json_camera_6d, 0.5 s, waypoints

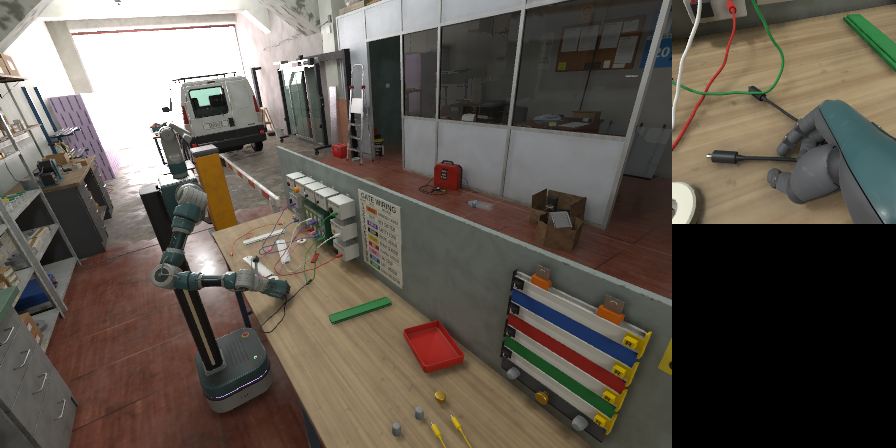R -237 302 1476, 13 46 88, 99 -1 -14, 7, tips 15 31 124, 16 63 125, 6 43 70, -10 41 63, -21 40 57. Base. Camera 1763, -11 -89 -44
{"arm": {"position": [-0.237, 0.302, 1.476], "rotation": [0.059, -0.886, 0.460, 0.990, -0.009, -0.143], "gripper": 0.007, "thumb": [0.015, 0.031, 0.124], "index": [0.016, 0.063, 0.125], "middle": [0.006, 0.043, 0.070], "ring": [-0.010, 0.041, 0.063], "little": [-0.021, 0.040, 0.057]}, "base": [0.000, 0.000, 0.000]}

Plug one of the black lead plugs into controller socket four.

{"arm": {"position": [-0.234, 0.254, 1.481], "rotation": [0.129, -0.888, 0.442, 0.975, 0.032, -0.221], "gripper": 0.016, "thumb": [0.015, 0.025, 0.125], "index": [0.015, 0.069, 0.126], "middle": [0.006, 0.044, 0.074], "ring": [-0.010, 0.041, 0.065], "little": [-0.021, 0.040, 0.059]}, "base": [0.000, 0.000, 0.001]}
